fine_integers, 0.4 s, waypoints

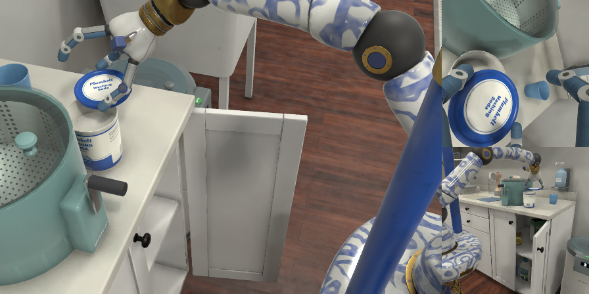R 78 710 1082, -44 66 -61, 58 73 37, 108, tips 0 -69 147, 47 27 147, -54 33 146. Camera -492 228 1654, 63 25 -73, 37 -93 1
7835,71028,108224,-5831,-22723,-7723,10842,0,-6895,14653,4674,2722,14660,-5420,3324,14602

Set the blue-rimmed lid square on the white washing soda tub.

7336,71037,108209,-5875,-22706,-7716,9337,0,-6416,14717,4640,2711,14660,-5014,2732,14644
